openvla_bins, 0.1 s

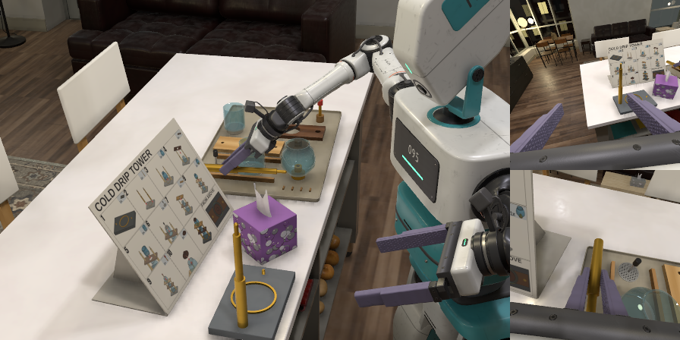R -80 -10 1932, -66 57 49, 17 -52 84, 22. L 190 158 1093, -82 21 53, 37 -50 78, 128. Base. Camera 1055, -4 -86 -52

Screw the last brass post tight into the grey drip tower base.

131 125 119 122 130 129 1 128 128 128 128 128 128 255 128 128 128
